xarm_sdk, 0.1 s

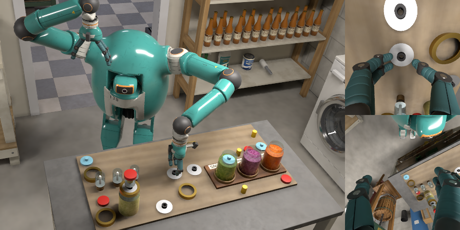R 282 -115 398, 0 0 -100, 0 100 0, 126, tips 0 -75 146, 12 74 147, -12 74 147. L 491 288 56, 0 0 -100, 93 37 0, 39, tips 0 28 146, 12 -28 147, -12 -27 147. Base. Camera 1642 264 1259, -78 -1 -63, -10 99 10
right.set_servo_cartesian([281.7, -114.5, 398.3, 179.9, 0.1, 180.0])
right.set_gripper_position(850)
right.move_thumb(0.0, -74.9, 145.6)
right.move_index(11.5, 73.6, 146.7)
right.move_middle(-11.5, 73.6, 146.7)
left.set_servo_cartesian([490.8, 288.4, 56.0, -179.7, 0.0, 111.5])
left.set_gripper_position(260)
left.move_thumb(0.0, 28.3, 145.6)
left.move_index(11.5, -27.6, 146.8)
left.move_middle(-11.5, -27.3, 146.6)
base.move(0.0, 0.0, 0.0)

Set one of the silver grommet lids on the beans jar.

right.set_servo_cartesian([281.8, -114.6, 398.2, 179.9, 0.1, 180.0])
left.set_servo_cartesian([489.8, 288.5, 51.0, -179.8, 0.0, 111.5])
left.set_gripper_position(223)
left.move_thumb(0.0, 24.3, 145.5)
left.move_index(11.5, -22.6, 146.8)
left.move_middle(-11.5, -23.3, 146.6)
